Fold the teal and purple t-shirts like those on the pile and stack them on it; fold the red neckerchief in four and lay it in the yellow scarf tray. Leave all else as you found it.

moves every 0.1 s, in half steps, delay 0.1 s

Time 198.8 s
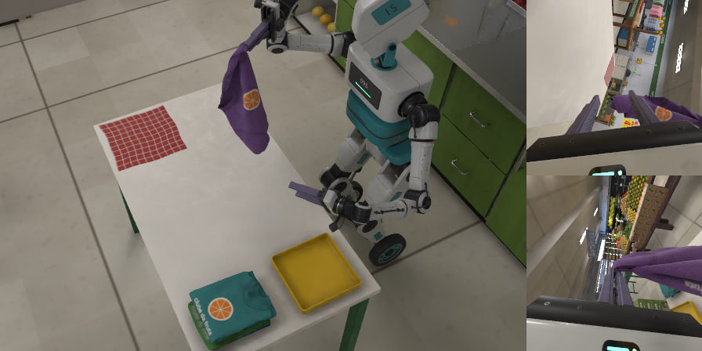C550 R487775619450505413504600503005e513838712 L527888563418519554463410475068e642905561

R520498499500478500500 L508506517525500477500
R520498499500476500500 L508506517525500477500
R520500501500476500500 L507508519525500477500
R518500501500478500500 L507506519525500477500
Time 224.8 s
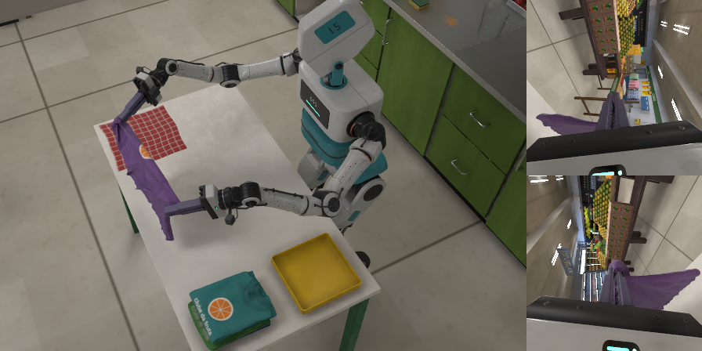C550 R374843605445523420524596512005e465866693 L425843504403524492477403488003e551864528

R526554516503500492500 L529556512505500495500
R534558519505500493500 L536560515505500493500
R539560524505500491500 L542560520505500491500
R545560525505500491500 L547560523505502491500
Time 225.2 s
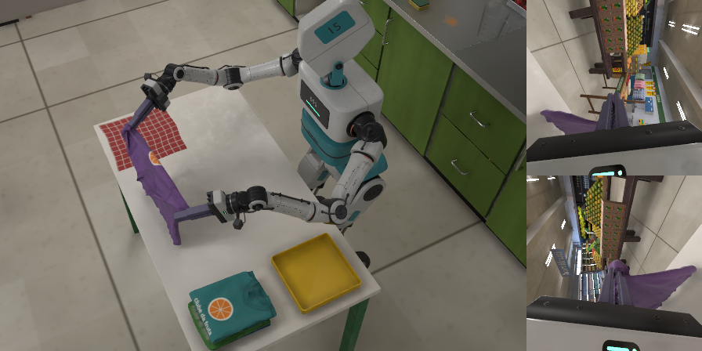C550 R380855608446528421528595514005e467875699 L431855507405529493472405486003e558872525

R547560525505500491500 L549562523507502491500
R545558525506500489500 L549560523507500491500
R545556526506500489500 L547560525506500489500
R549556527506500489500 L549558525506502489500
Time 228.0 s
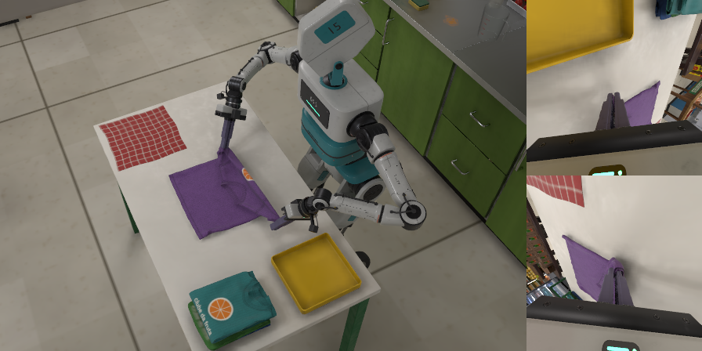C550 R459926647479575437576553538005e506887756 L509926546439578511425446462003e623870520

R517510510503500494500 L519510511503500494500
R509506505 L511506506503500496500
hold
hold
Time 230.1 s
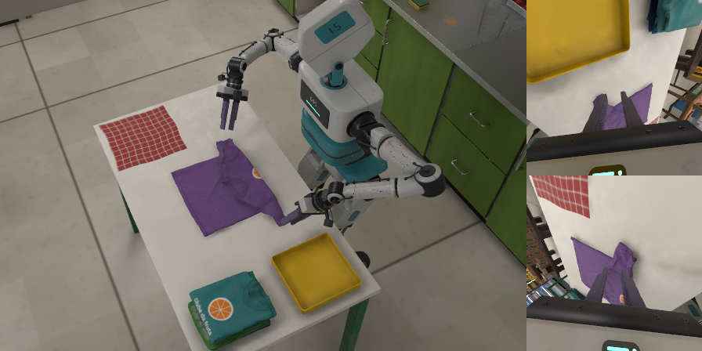C550 R460910661481576438577550539032e512876765 L521910541441580512423449461031e629828523

R496486499 L496488497
hold
hold
R499502494502502498500 L493502507501498496500
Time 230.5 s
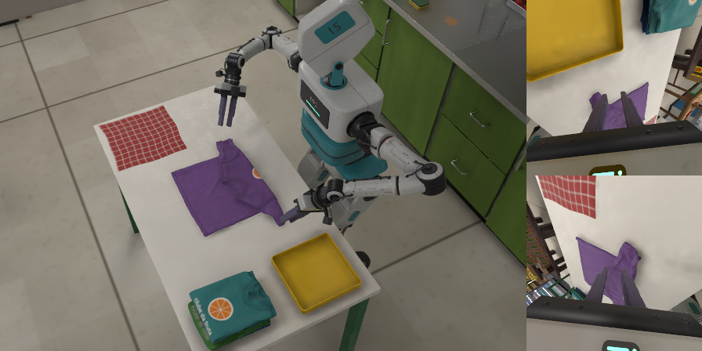C550 R459906661482577438577550539032e509873764 L520906541441580512423450461031e630827524

R498502488506504497500 L484502512501496492500e475522480
R494504483509504495500 L480504513501494490500e463512479
R494504485509504495500 L478502515499492490500e452486483
R494502487511506495500e459342478 L473502518499492490500e434450493
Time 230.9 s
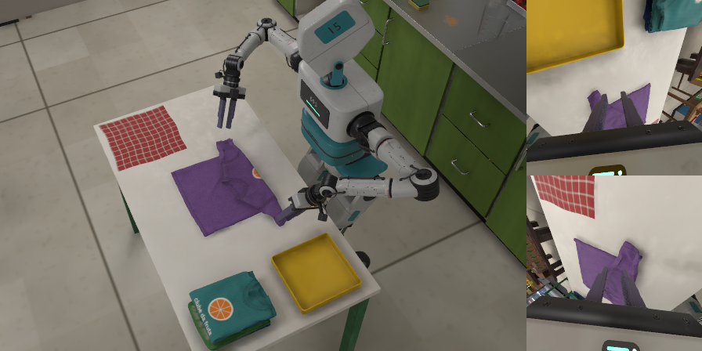C550 R458907658482580443580546539032e504861764 L516907543446583511422455458031e625830520

R493504481513508496500 L466506528500492488500e409424501
R494508469515510492500 L461508535502490486500e391420513
R497510463518510490500 L458510539503488482500e384430522
R497512461519510493503 L456512538501488482503
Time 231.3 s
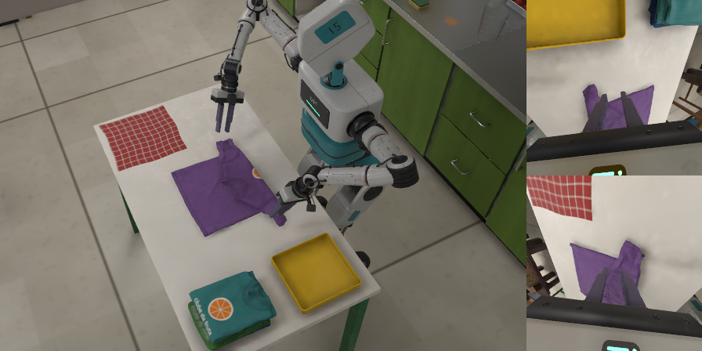C550 R457908653483587454584538539032e493827754 L509908549455589507421463452031e605815521

R498514459519510493500 L458514541501488482500e389470525
R500514458519510491500 L460516541501486480500e403498515
R500514458519510491500e462476408 L464516541501486480500e412518510
R502514458519510491500e463498418 L466518542501488480503e418526511
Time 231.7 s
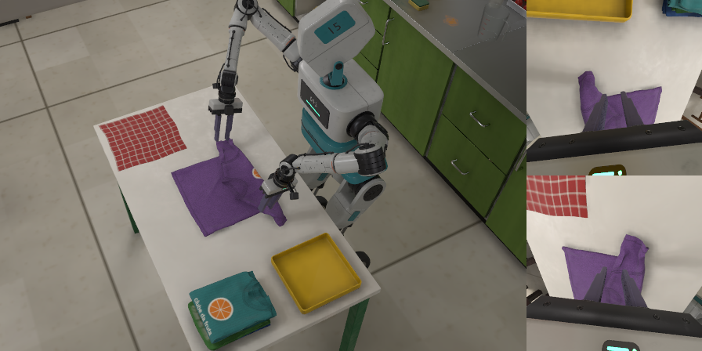C550 R456912644486594469589526537035e483811730 L500912559469595503421476444035e580808526

R504518458518512490500e465510420 L468520542501488482500e420534511
R504524456518512490500e465518420 L470524544501486482500e426566498
R506530454518510488500e464536422 L475524537502488484500e442590484
R509534453518510488500e454574439 L486516516501492492500e471564488
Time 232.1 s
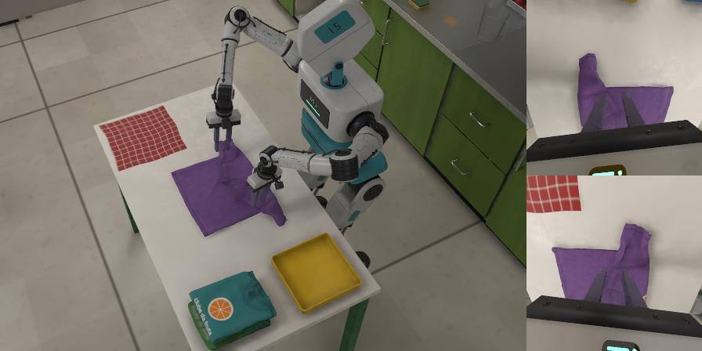C550 R457916634491598484594514532035e474812712 L493916568484599500424488436034e562818528

R507526467511508491500e464574467 L495504503500498498500
Re485536490
R500500500500500502500
hold
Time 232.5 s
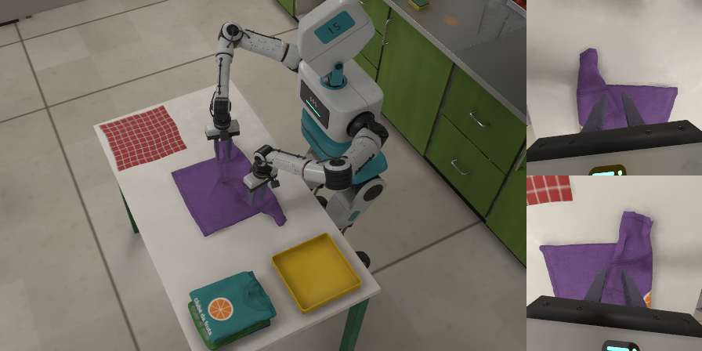C550 R458920629496600492596506528035e468824703 L492918570486599501425490434034e558826527

hold
hold
hold
L503500496500498500500
L504496486500496500500
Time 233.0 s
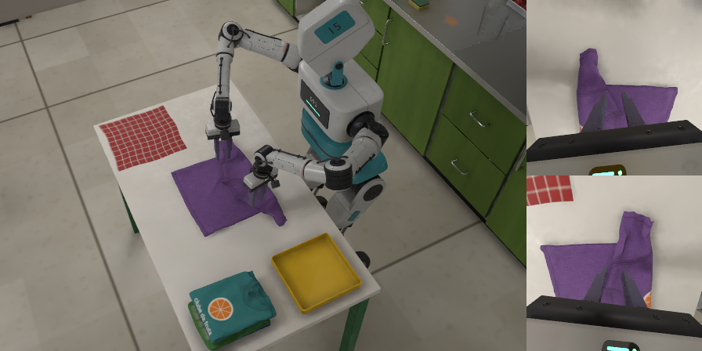C550 R458920629495600492596507528035e468824703 L492918570486599501425490434034e558826527

L508492475498494498500
L513490465496490497500e519484497
L518486456496486497500e525478495
L524480447495482495500e531476494
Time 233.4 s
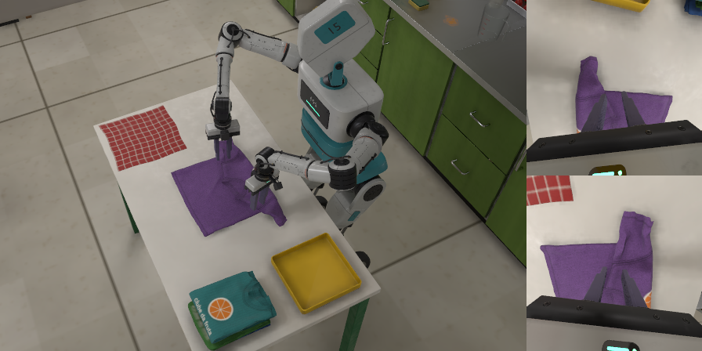C550 R458920629495600492596507528035e468824703 L494916563487599498430490430034e561824526

L531476438495480495500e537476493
L536474434497476494500e546476492
L544470431499474494500e551474493
L550468432499472494500e558476492
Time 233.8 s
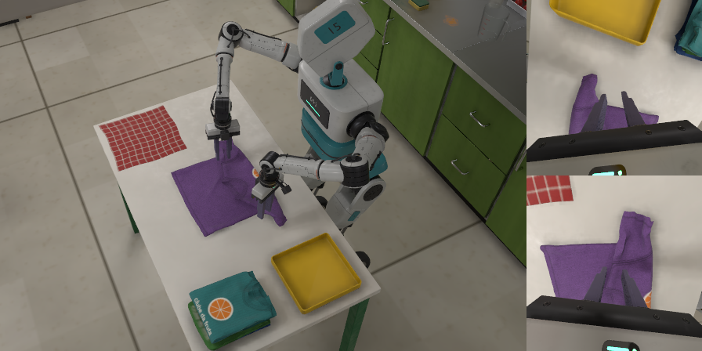C550 R458920629495600492596507528035e468824703 L501910550492599494442490419034e570819524

L556466435501468494500e561478495
L563466438503466492500e567480495
L568466445507464493500e573484496
L571468455511464495500e577490497
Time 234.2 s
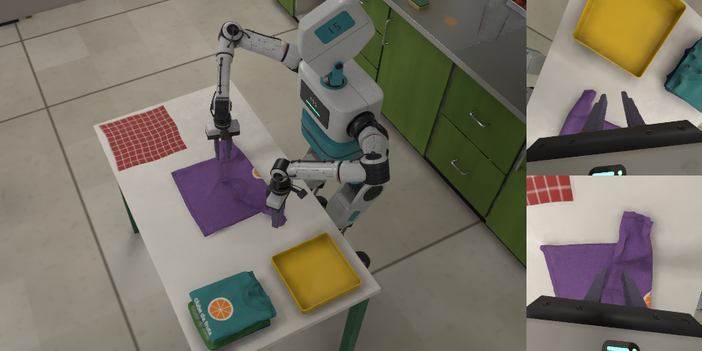C550 R458920629495600492596507528035e468824703 L514903535497600495463494407034e584814522

L573470466515464496500e579498499
L573472480519464497500e581508499
L570476494525466497500e579516501
L565482509529468498500e575524500
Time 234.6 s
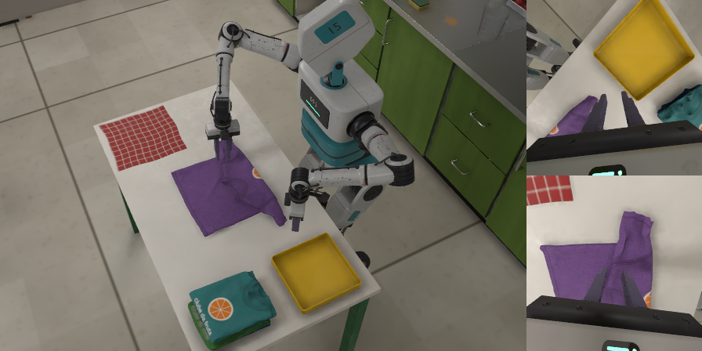C550 R458920629495600492596507528035e468824703 L530896529498600508490508401034e603814521

L559484523533472499500e569534500
L550484533536476499500e563544499
L541488540538482501500e557550500
L531494539532490504500e549556499
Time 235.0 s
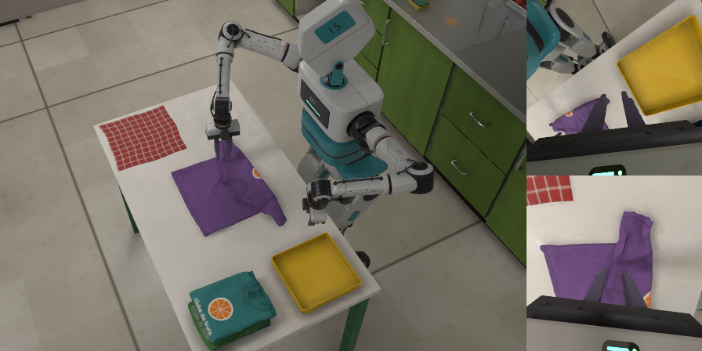C550 R458920629495600492596507528035e468824703 L542893535494594533510533406034e619823521

L521500537527496506500e537562497
L514504542525502508500e525566495
L508508546523508507500e515568494
L496514542515512510500e501572490
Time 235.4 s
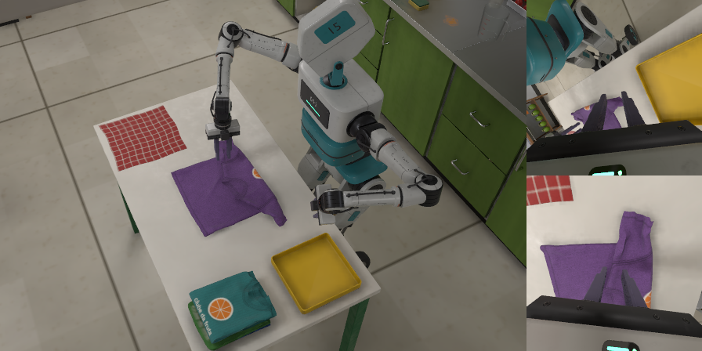C550 R458920629495600492596507528035e468824703 L546893544488585552508553415034e628837520

L484526530500518514500
L469532518489522519500e478570487
L459534516483524520500e467566487
L451526517481526522500e455558488
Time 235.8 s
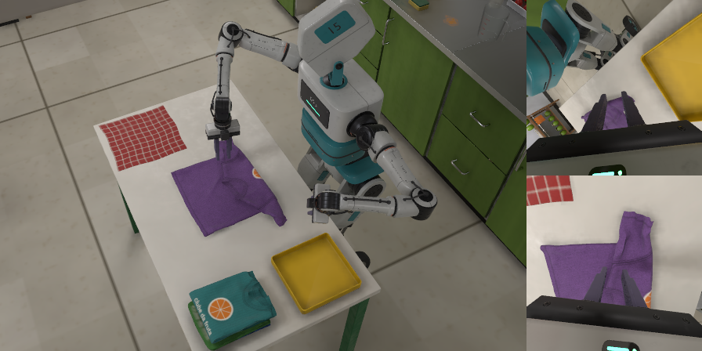C550 R458920629495600492596507528035e468824703 L541899550486584553490552415034e626852518

L447520521479528523500e449546489
L444514522479528523500e449534489
L442506524479526523500e445526490
L444500524477526523500e443520492
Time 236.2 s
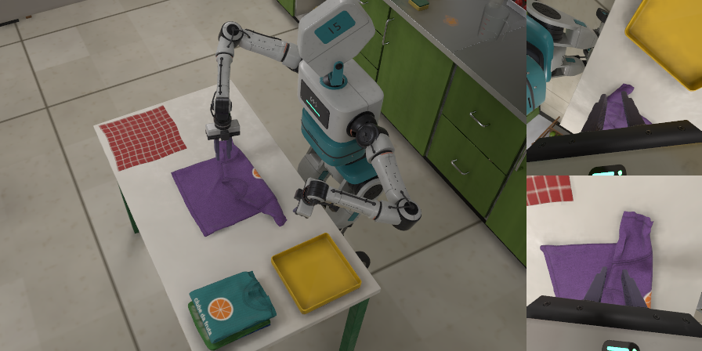C550 R458921629495600492596507528035e468824703 L529903554481589542464534413034e615863516

L446494527477526521500e443510492
L448490525477524521500e444504494
L450488525477522519500e448502495
L454486524479520519500e452496497
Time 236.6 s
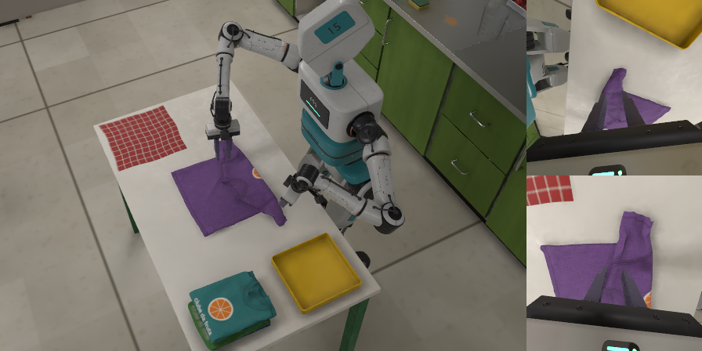C550 R458920629495600492596507528035e468824703 L518901560474592530444511418034e602866514

L459484520481520518500e458492498
L463482519482518516500e460490498
L467484518482516514500e460488500
L473486516484512512500e470490500
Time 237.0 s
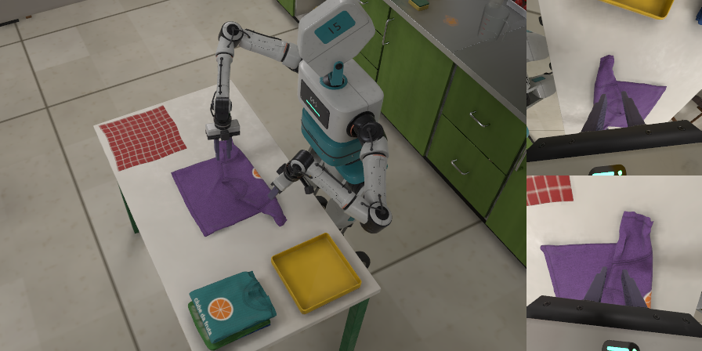C550 R458920629495600492596507528035e468824703 L509898565466592521432492427034e591865514

L480486513488510510500e478490501
L484488510491508509500e484492500
L489494507493506505500e488494500
L493496505497504504500
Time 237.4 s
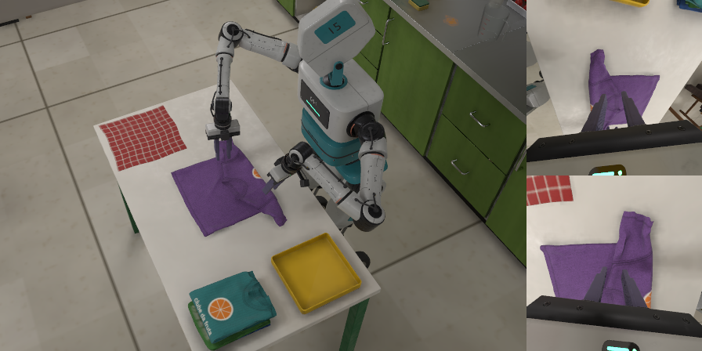C550 R458921629495600492596507528035e468824703 L505895568461591515428480434034e585863514

L496498501
hold
hold
hold
hold
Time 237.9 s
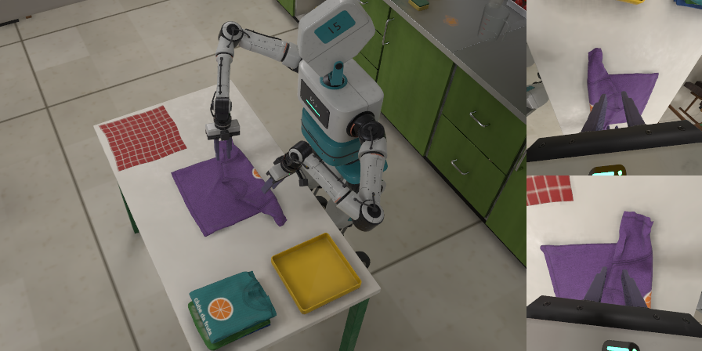C550 R458920629495600492596507528035e468824703 L504895568460591515427479435034e584862514

R495498505
R490496515502502500500
R484494526502504502500
R477492537501506504500
R471488550503508505500
